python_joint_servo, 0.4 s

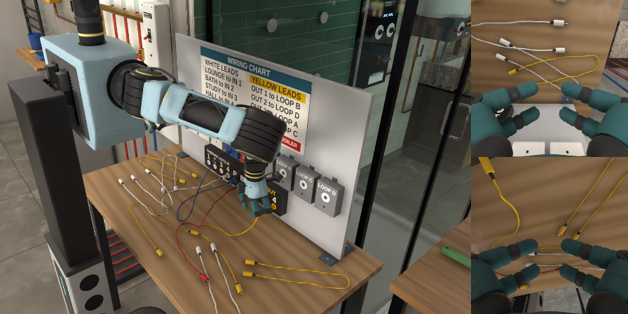R joints 76 70 -116 116 65 -59 161, 356 -294 162, 1 -1 -100, -27 -96 0, 24, tips 19 -20 109, 19 20 109, -19 20 109, -19 -20 109. L joints 30 81 -60 121 66 -68 -48, 353 337 203, 3 0 -100, 0 100 0, 24, tips 19 20 109, 19 -20 109, -19 -20 109, -19 20 109. Torso joints 923. Base. Camera -283 -987 884, 55 68 -49, 78 -63 1
right.servo_j([1.332, 1.215, -2.019, 2.031, 1.128, -1.022, 2.811])
right.gripper.move(0.024)
right.move_thumb(0.019, -0.020, 0.109)
right.move_index(0.019, 0.020, 0.109)
right.move_middle(-0.019, 0.020, 0.109)
right.move_ring(-0.019, -0.020, 0.109)
left.servo_j([0.524, 1.419, -1.046, 2.108, 1.148, -1.180, -0.839])
left.gripper.move(0.024)
left.move_thumb(0.019, 0.020, 0.109)
left.move_index(0.019, -0.020, 0.109)
left.move_middle(-0.019, -0.020, 0.109)
left.move_ring(-0.019, 0.020, 0.109)
torso.move(0.923)
base.move(0.000, 0.000, 0.000)

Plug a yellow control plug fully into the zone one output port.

right.servo_j([0.819, 1.336, -1.469, 2.032, 1.084, -1.098, 3.029])
right.gripper.move(0.025)
right.move_index(0.019, 0.021, 0.109)
left.servo_j([0.525, 1.418, -1.045, 2.107, 1.149, -1.182, -0.840])
left.move_thumb(0.019, 0.021, 0.109)
left.move_index(0.019, -0.021, 0.109)
left.move_middle(-0.019, -0.021, 0.109)
left.move_ring(-0.019, 0.021, 0.109)
